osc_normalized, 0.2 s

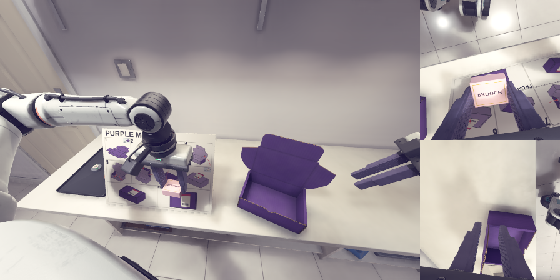R 590 -257 190, 0 44 -90, -100 1 1, 30. L 330 250 173, 4 2 -100, -26 97 1, 54. Base. Head 26 38. Camera 147 38 556, 71 35 -62, 44 -90 0

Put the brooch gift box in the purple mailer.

[0.000, 0.000, 0.000, 0.000, 0.000, 0.000, 0.53, 0.084, -0.352, 0.052, 0.004, -0.035, -0.113, 0.33, 0.000, 0.000, 0.000, 0.000, 0.000]
